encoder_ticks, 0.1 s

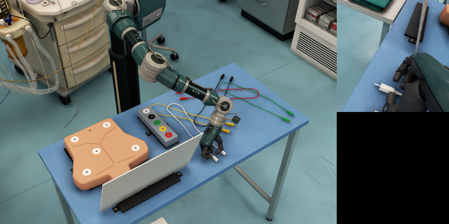R joints 76 21 -107 50 57 -81 154, 693 -253 13, 35 -4 -94, -26 -96 -6, 11, tips 17 29 106, 18 66 108, 6 43 74, -10 40 66, -22 39 60. Torso joints 769. Base. Camera 1288 -1212 1340, -48 54 -69, 76 66 -1
2911,2283,833,2612,2698,1123,3798,11,17,29,106,18,66,108,6,43,74,-10,40,66,-22,39,60,769,0,0,2048

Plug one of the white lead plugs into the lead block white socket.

2893,2272,834,2586,2691,1139,3796,11,18,28,106,17,66,108,6,44,74,-10,40,66,-21,39,60,769,0,0,2048
